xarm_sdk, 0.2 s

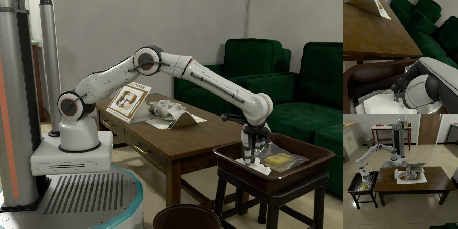R 743 -120 -23, 1 1 -100, 41 91 1, 0, tips 20 55 178, 34 71 178, 9 73 179, -14 57 84, -30 58 76. Base. Camera 272 -1232 490, 13 95 -27, 99 -13 1
arm.set_servo_cartesian([742.6, -119.8, -23.2, 179.3, 0.3, 155.7])
arm.set_gripper_position(0)
arm.move_thumb(20.3, 55.1, 177.5)
arm.move_index(34.5, 71.0, 178.3)
arm.move_middle(9.3, 72.6, 178.9)
arm.move_ring(-13.8, 57.5, 84.2)
arm.move_little(-30.3, 57.7, 76.2)
base.move(0.0, 0.0, 0.0)

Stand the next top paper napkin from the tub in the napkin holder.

arm.set_servo_cartesian([743.2, -119.9, -15.3, 179.3, 0.3, 155.7])
arm.set_gripper_position(2)
arm.move_thumb(22.4, 71.4, 172.5)
arm.move_index(32.0, 63.7, 175.5)
arm.move_middle(8.4, 64.7, 174.8)
arm.move_ring(-13.8, 58.4, 80.2)
arm.move_little(-30.3, 58.7, 73.3)
